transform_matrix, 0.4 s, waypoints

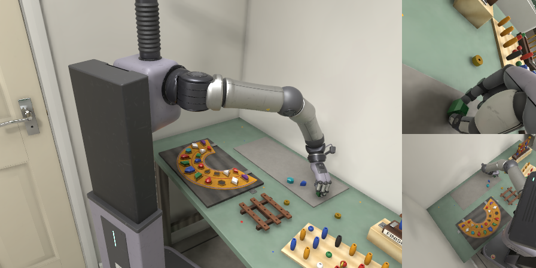R 418 -478 782, 0 0 -100, -69 -72 0, 6, tips 12 25 104, 13 52 105, 5 37 58, -8 34 52. Base. Camera -570 -684 1527, 69 54 -49, 62 -78 1
matrix: 0.723 -0.691 -0.002 0.418 -0.691 -0.723 -0.001 -0.478 -0.001 0.002 -1.000 0.782; gripper: 0.006; thumb: 0.012 0.025 0.104; index: 0.013 0.052 0.105; middle: 0.005 0.037 0.058; ring: -0.008 0.034 0.052
base: 0.000 0.000 0.000

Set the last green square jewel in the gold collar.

matrix: 0.723 -0.691 -0.003 0.413 -0.691 -0.723 -0.001 -0.456 -0.001 0.003 -1.000 0.812; gripper: 0.000; thumb: 0.014 0.037 0.100; index: 0.015 0.041 0.101; middle: 0.005 0.037 0.055; ring: -0.008 0.034 0.049
base: 0.001 0.000 0.001
